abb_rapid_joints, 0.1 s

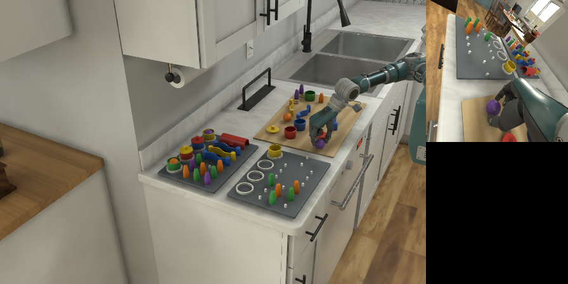R joints 67 66 -81 124 68 -49 11, 449 -117 40, 1 0 -100, 64 77 1, 21, tips 15 21 125, 15 72 126, 6 44 74, -10 40 66, -21 39 59. Torso joints 736. Base. Camera -31 1332 955, 48 -71 -52, -84 -53 -5
MoveAbsJ [67.0,65.6,-80.5,124.5,68.4,-49.0,11.4], vmax, fine, tool0;
g_MoveTo 21.3;
Set_thumb [15.0,21.4,125.1];
Set_index [14.7,71.6,126.0];
Set_middle [6.3,43.7,73.8];
Set_ring [-9.5,40.1,65.5];
Set_little [-21.5,39.0,59.3];
Set_torso [735.8];
Set_base [0.0,0.0,0.0];

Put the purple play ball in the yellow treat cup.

MoveAbsJ [67.0,65.5,-80.5,124.4,68.4,-49.0,11.4], vmax, fine, tool0;
g_MoveTo 5.3;
Set_thumb [15.9,30.4,122.1];
Set_index [16.7,61.6,123.0];
Set_middle [6.3,43.7,70.8];
Set_ring [-9.5,40.1,62.5];
Set_little [-20.5,39.1,56.3];
